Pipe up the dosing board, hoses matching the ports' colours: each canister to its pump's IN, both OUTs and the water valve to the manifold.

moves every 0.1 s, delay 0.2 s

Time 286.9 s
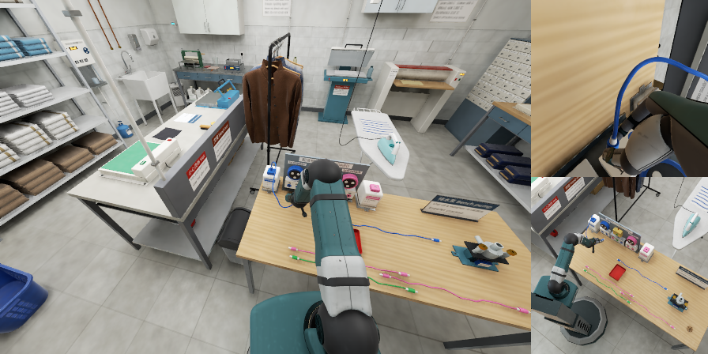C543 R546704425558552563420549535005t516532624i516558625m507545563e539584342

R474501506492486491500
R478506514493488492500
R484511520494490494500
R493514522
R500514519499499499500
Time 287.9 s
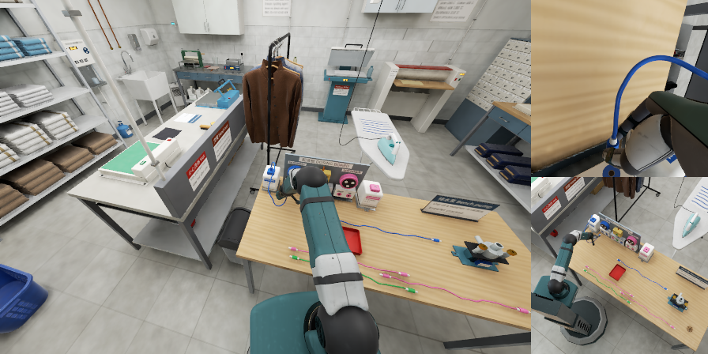C543 R534709436551552568424564508005t516532624i516558625m507545563e533593345

R502501507500499499500t502522492i504480491
R503501514499499499500t503532486i506470485
R504501516499499499500t503534485i505468483
R504500514499499499500t505533484i504468482m500500499
R503500508t507533484
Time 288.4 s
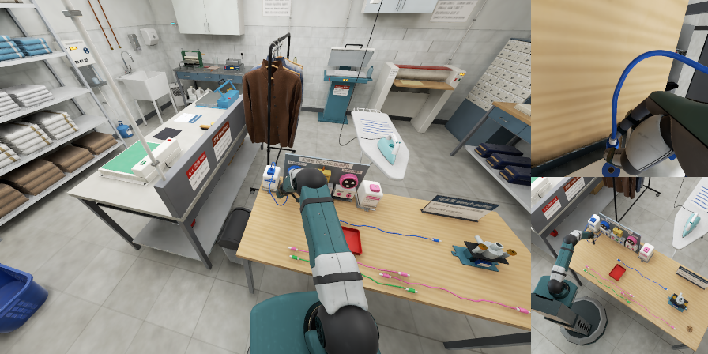C543 R535709440551552568424565507003t514533624i518558625m507545563e533595346

hold
hold
hold
R500501500502503502500
R500501500503505504500
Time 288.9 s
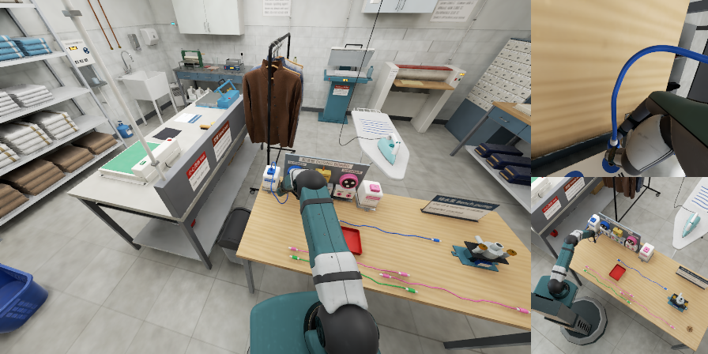C543 R536709442551552568425566506003t513533624i516558625m507545563e534598346

R501501501503504503500
R501501502t509533484i507468483
R501502503
R501501504
R501501503
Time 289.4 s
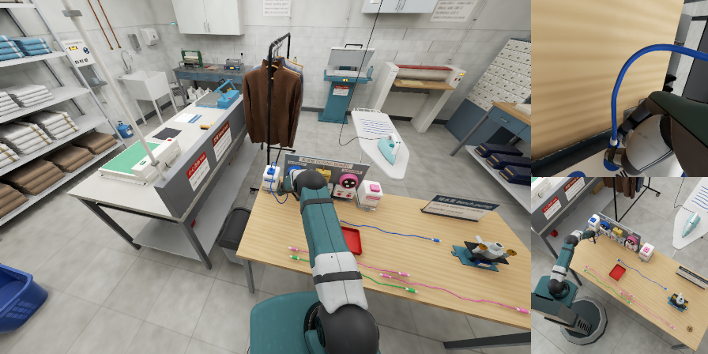C543 R536709443552552568423562512003t515533624i516558625m507545563e534598346

hold
hold
R501501502
R502500503t504532485
R502500504500501500500i506469484
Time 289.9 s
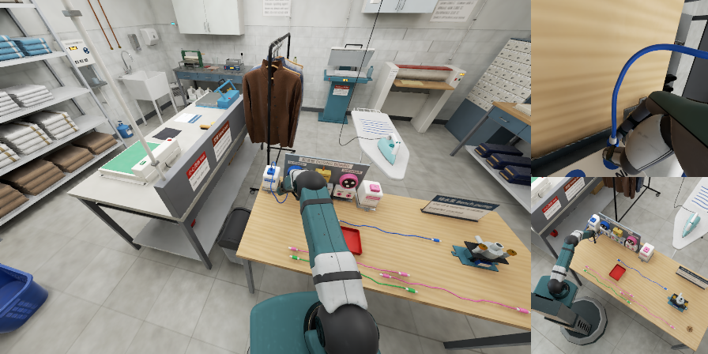C543 R536709444552552568423563512003t516533624i516558625m507545563e534599347

R502499506
R503499507
R504499508
hold
hold
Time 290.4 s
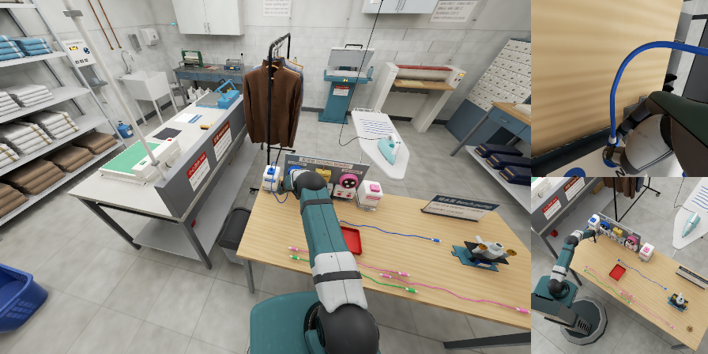C543 R537709446553552567423563512003t516534624i517558625m507545563e535600347

hold
hold
R503499507
R503498510500501500500t505535483i507465481
R505497513t505536482i507465480
R506497514501501500500
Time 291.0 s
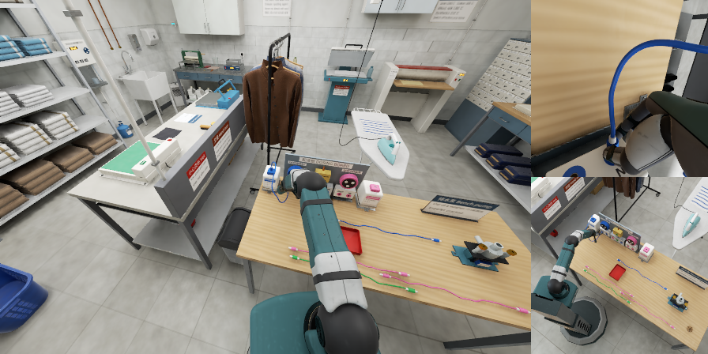C543 R537709446553552567423563512003t516534624i517558625m507545563e535601347

R507497516t503535482i508464479
R507497516
R506498513
R506497512
hold
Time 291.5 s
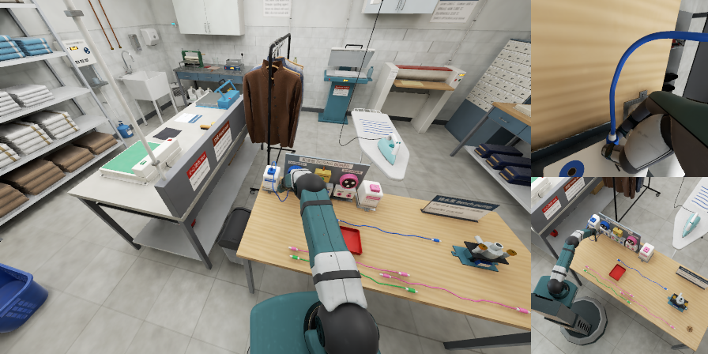C543 R538709449553553566423563512002t520535623i516559625m507545563e535603348

R506498511502501500500
R505498510t499530485i507464481
R503500505502500500500t498524490i506470486
R500501500t497516494i504477491m500501499
R499501497t497512496i503482493
R500501497501500500500t497510497i502485495
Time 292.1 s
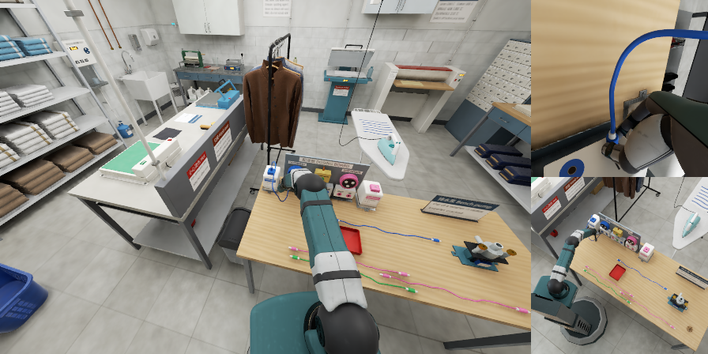C543 R538708448553553566423563512002t520536623i516560626m507545563e535602347

R500501497t498508498i502487496m500500501
Rt498507499i502489497
Rt499506498i502490497
R499501498t499505498i501491497
Rt499504499i501493498
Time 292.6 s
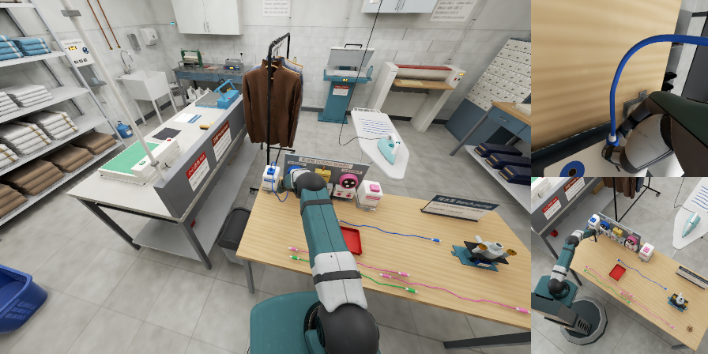C543 R537709447553552567423562513004t518534624i516561626m507545562e535601347

R500501499t500502500i500498500
R501499499t501500500i500502500
R498493499500499500500t500498500i500504500
R495486497t500496500i500505500
R496477493t499492500i500508499m500498503
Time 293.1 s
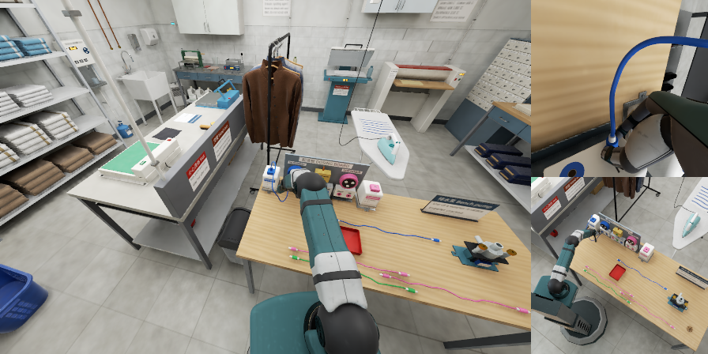C543 R537708447553552567423562513006t518532624i515562626m507545563e535601347

R503473488t498494500i500506499m500499504
R519475482500503500500t498496500i500503500m500499507
R534481476499506500500m500500506
R540486472499509502500t499499500i500499500m500500506
R538490473500511504500m500499504
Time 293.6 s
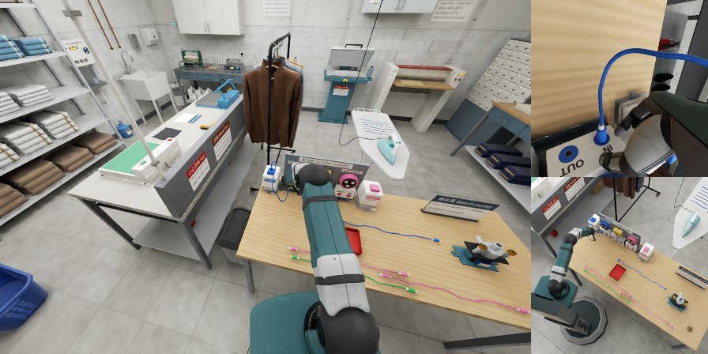C543 R541697441554552566423562514017t516525624i515570626m507544569e537585342

R533495478500514506500m500500502
R530499484500516508500m500500501
R528502488500518510500
R525503489500518510500
R523503489500517510500
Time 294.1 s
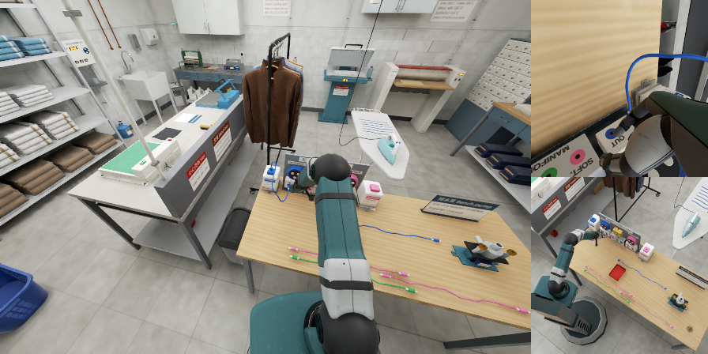C543 R557693429562558553422554532017t516524624i516569625m507543573e545577338

R522503490501517509500
R522504490501517510500
R521504490501517510500
R521503490502517510500
R520503490502517510500
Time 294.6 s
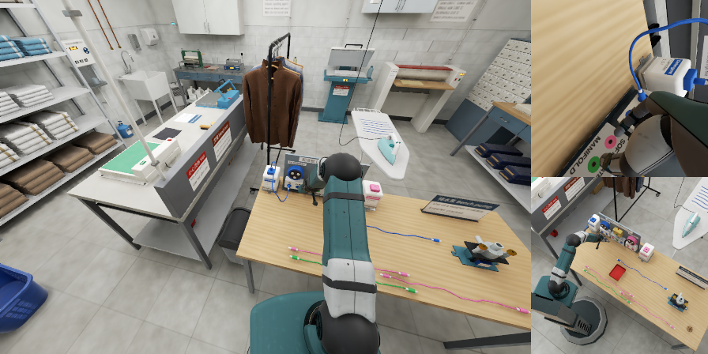C543 R568694424564568535427542554017t516524624i516569625m507543574e549576337

R519504490502517510500
R519504491502516509500
R519503491502517509500
R518503491502517510500
R518503491502517510500
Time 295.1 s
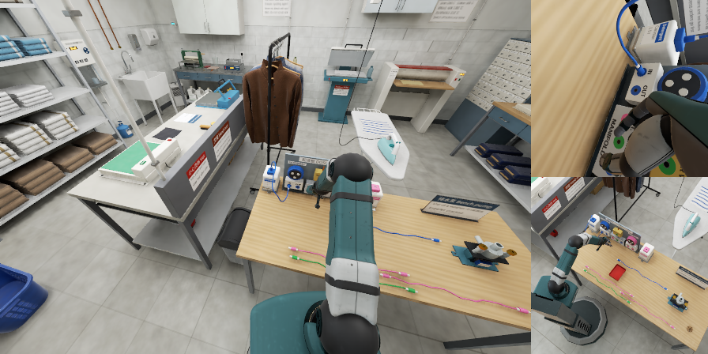C543 R578696417559579517442526577017t516524624i516569625m507543574e556575336

R518503491502517510500
R518503490502517509500
R517504490503516509500
R517504490503517509500
R517504490503517509500
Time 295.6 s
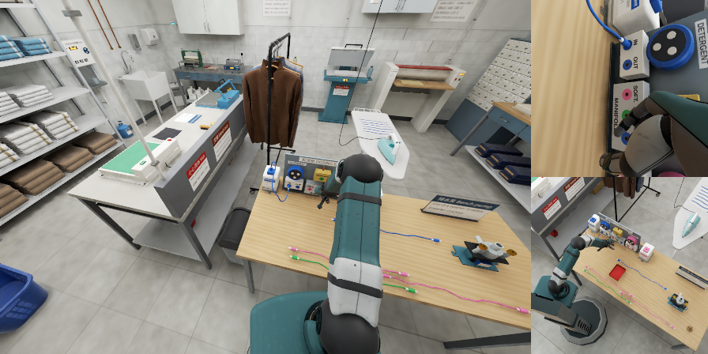C543 R587698412548588504465515592017t516524624i516569625m507543574e561575334

R518504491503517509500
R518505490503517509500
R518506490503517509500
R518506490504517509500
R519508489504517509500
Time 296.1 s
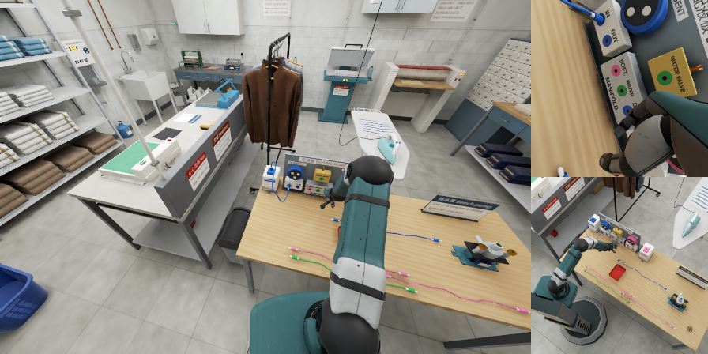C543 R595700407532595497493506600017t516524624i516569625m507543574e567575333

R519512488504517509500
R520519487503515507500
R520526487502512505500
R517527489501508503500
R512525491501504501500
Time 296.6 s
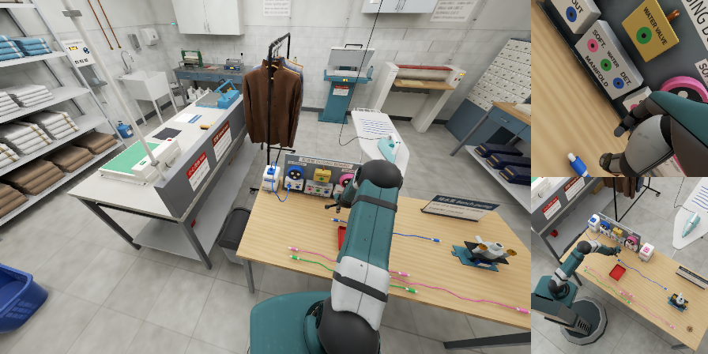C543 R603705402518598496519500598017t516524624i516569625m507543574e572578332

R506515495
R502506497500500500500
R501500500500500500500
hold
R500501500
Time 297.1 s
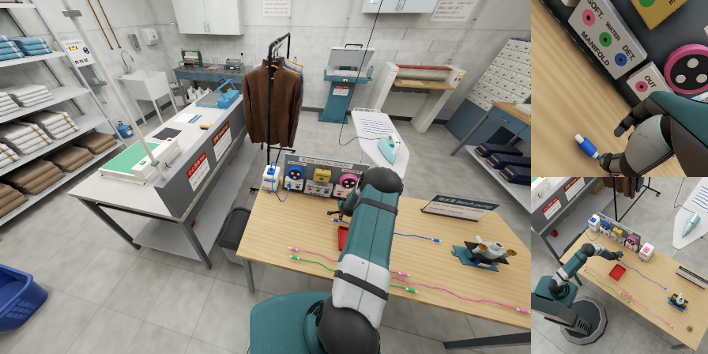C543 R608714398515599496527500596017t516524624i516569625m507543574e576585334

hold
hold
R499501500
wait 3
R500509500
R499518501500501501500
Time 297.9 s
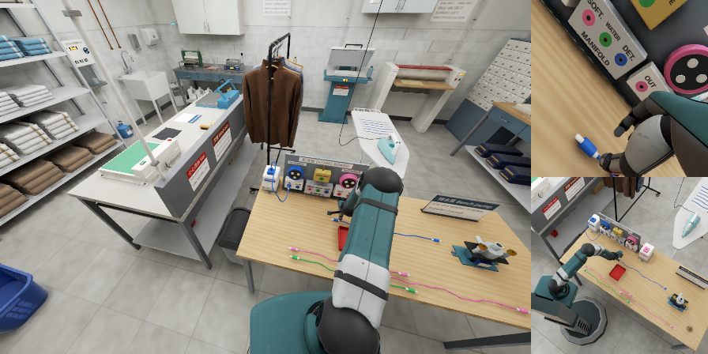C543 R607714398515599496527500596017t516524624i516569625m507543574e576585334

R498523501
R498522501
R497519500
R498516500
R499510500
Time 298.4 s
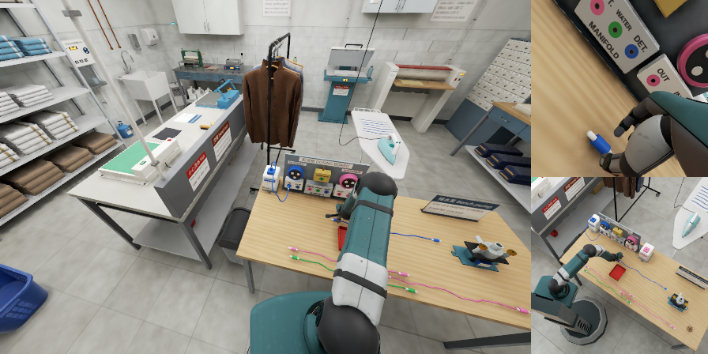C543 R607723398514599496527500596017t516524624i516569625m507543574e577591336

hold
Rt499500500
hold
Rt499505500i499495500
hold
R500502500i500495500
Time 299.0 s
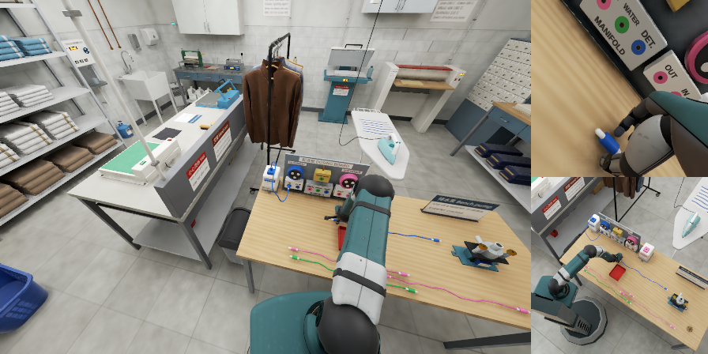C543 R606726398514599496527500596017t515524624i515569625m507543574e577594337

Rt501504500i501494500
Rt501504500i501494500
Rt500504500i501493500
Rt500504500i501493500
Rt500499500i501495499
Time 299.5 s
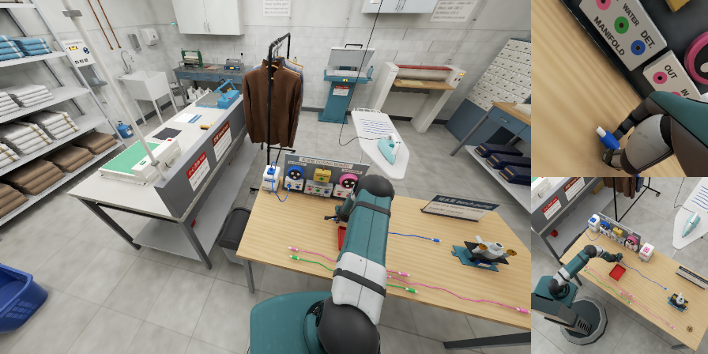C543 R606726398514599496527500596007t515531624i515562626m507543574e577595337

Rt500504499i501493498
Rt501508497i502490496m500500497
Rt501512496i501489496
Rm500500497
Rm500500497
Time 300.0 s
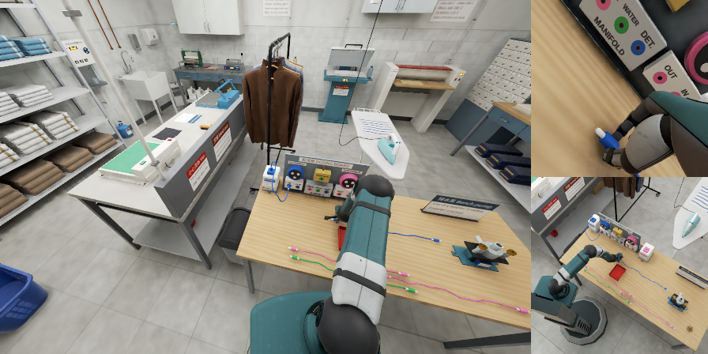C543 R606726398514599496527500596005t515532624i516559626m507544572e577595337

Rt501511497i502489497m500500497
Rm500500497
R500502500t501509498i502490497m500500497
R499503503501505504500t501508498i501492497m500500497
R498503506503510508500t501507499i501493498m500500497
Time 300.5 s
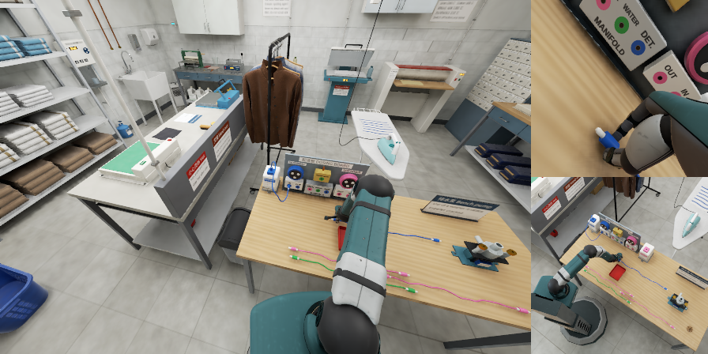C543 R606726398514599496527500596004t515532624i516559626m507544568e577595337

R497504508504514510500t501507498i501495498m500501498
R497504509505515511500t502507499i501496499
R497504509505516511500t502506499m500500501
R497504509506516511500t503506499i500496499
R497504509507516511500m500499502
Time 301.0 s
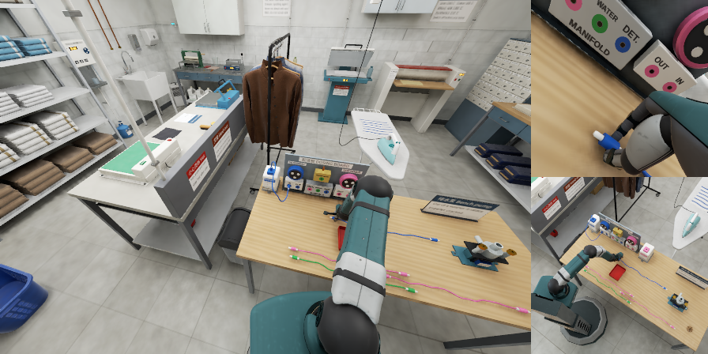C543 R605726402499600501546499589006t514531624i516559626m507545564e577596338

R496504508508516510500i500496499
R496504508508515510500t503505499
R496505509509515510500m499500501
R496505509510515510500
R495505509511514510500m500500501
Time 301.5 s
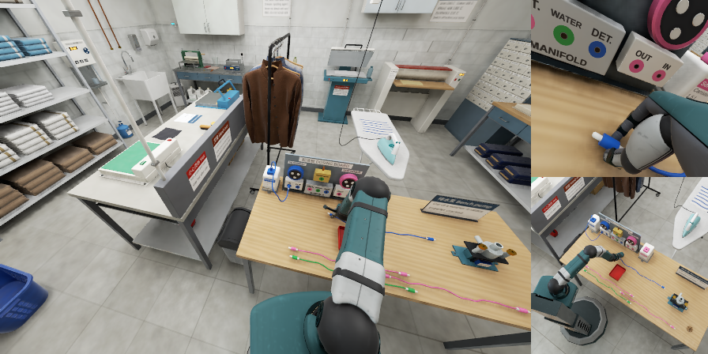C543 R603726407482597518570500571005t514532624i515560626m507544566e577598338

R494506509512514509500
R494506510513513509500t503504499
R494506510514512509500m500500501
R494506510514512509500
R493506510515511509500
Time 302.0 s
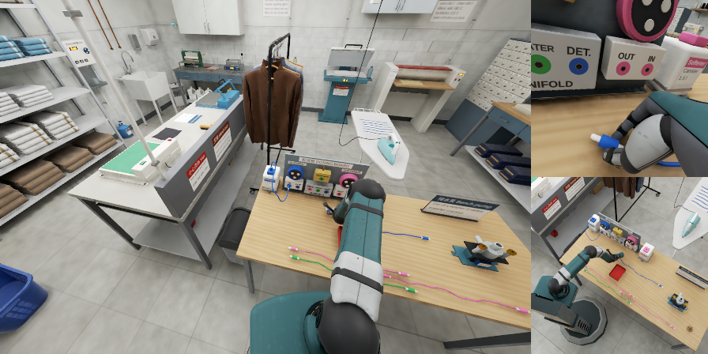C543 R600726412475588540584499555005t516532624i515560626m507544567e576601340

R493506512516510509500
R492506512516508508500
R492506513517507508500
R492507513517506508500
R492506512517505507500
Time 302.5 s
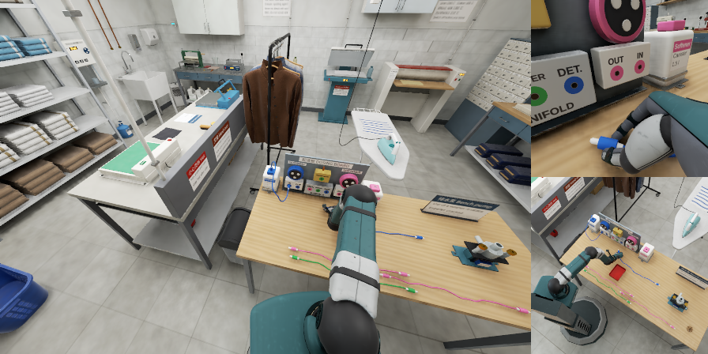C543 R597727419472569566592499539005t517532624i516559626m507544568e574609342

R495505507511503505500
hold
hold
R499502501t500507498i501495498
R499500501t500513496i502489496
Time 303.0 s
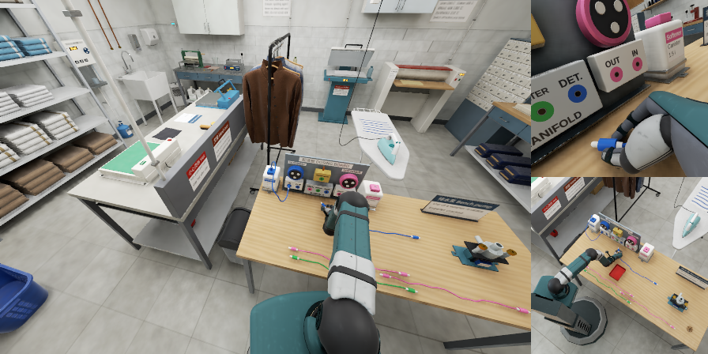C543 R595727423471553580594500534005t517532624i516559626m507544568e572619343

R496491502t501519494i503483494m500501498
R494480503500499501500t501516495i502485495m500500497
R491471504500501506500t501510497i501490497m500500497
R489468504499503512500t500508498i501491498m500500497
R488471504499505516500
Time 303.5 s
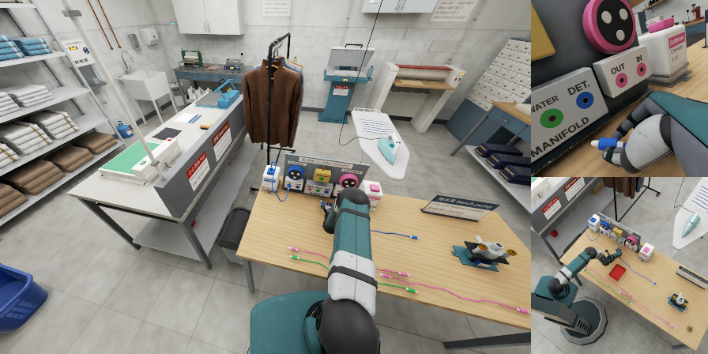C543 R593721423470553580594501534004t516533624i516560626m507544566e572615343

R487476503498506518500i502490497m500501498
R483483504498506518500i501491497
R479487504497506518500
R476491504497506518500t501509497
R473493504496507518500
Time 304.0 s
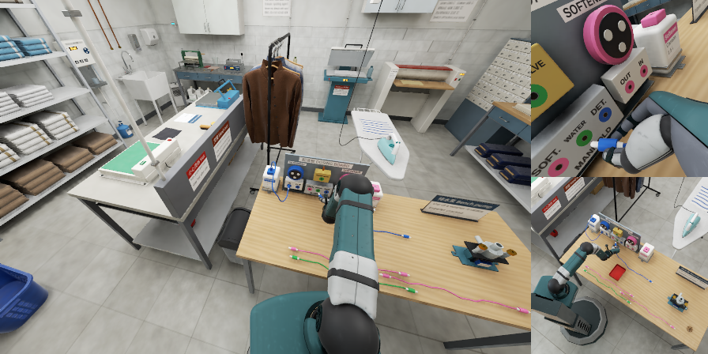C543 R585708425464545582592529525005t515532624i516559626m507545563e567599342

R472495503496507518500
R470496502495507518500
R469497501495508517500
R468498500494508517500
R468498499494508516500
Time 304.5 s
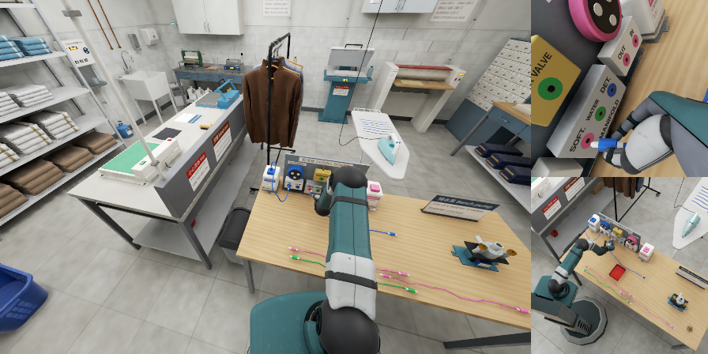C543 R570704427461538584578562509005t515533624i515560626m507545563e558589342

R468499499494509516500
R469500499493510515500
R470502500492510515500
R474507507493510513500t502509498i502490497
R480512515494509510500i501491497
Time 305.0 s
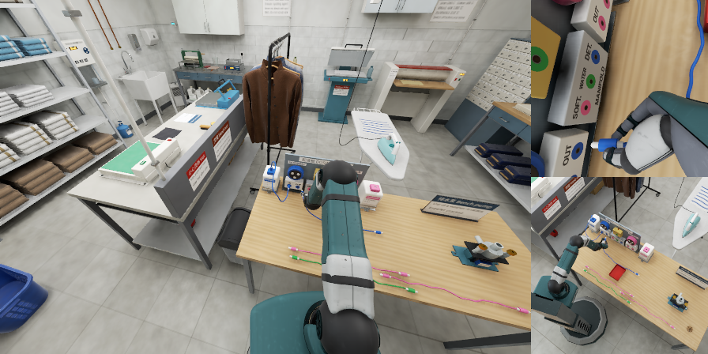C543 R554704426465537586558581489005t515533624i515560626m507545563e549585342

R490516519496505506500t501509498
R499515519
R502510512
R502504504500500500500
hold
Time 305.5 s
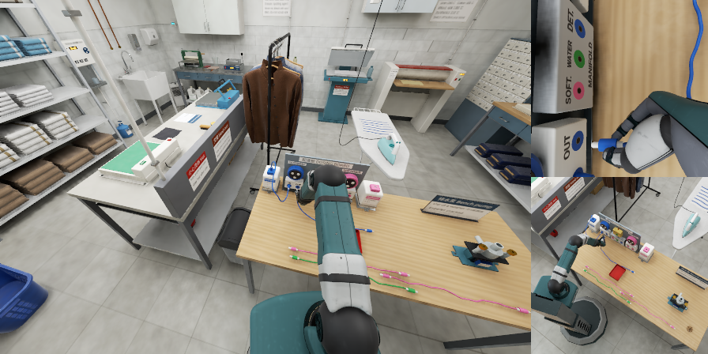C543 R550710434468539587548585480005t516533624i515560626m507545563e546591344

hold
hold
hold
R500500501
hold
hold
